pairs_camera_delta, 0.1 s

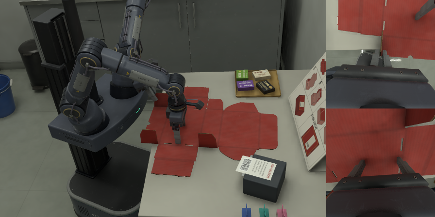R 68 92 1590, 11 79 61, -21 62 -76, 94. L -35 -49 1728, 49 73 47, -20 62 -76, 10. Base. Camera 1885, -10 -79 -61

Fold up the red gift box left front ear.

R: position x=+1 y=+11 z=+9 rotation rx=-0.1 ry=-0.3 rz=+0.5 grip=+1 | L: position x=+0 y=+0 z=+0 grip=-3 | base forward=+0 left=+0 turn_left=+0.0
